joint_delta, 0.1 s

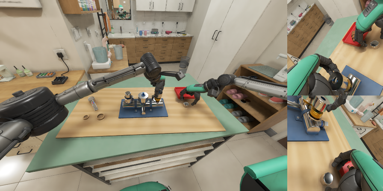R joints 118 86 -126 104 102 -41 -24, 480 -369 923, 2 0 -100, 83 56 1, 50, tips 15 15 125, 24 80 126, 7 79 125, -10 40 66, -21 39 60. L joints 85 3 -77 82 53 -72 43, 501 -179 1000, -1 -1 -100, -81 59 0, 37, tips 15 -20 124, 24 -72 126, 6 -71 125, -10 -42 56, -22 -42 51. Torso joints 272. Base. Head -11 36. Camera 128 -17 1333, 73 -16 -67, -19 -98 2

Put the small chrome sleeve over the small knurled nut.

R500500500500500500500501t500500500i501500500r500500500l500500500 L495502497501494505502485t501483497i499509498m500508498r500500500l500500500
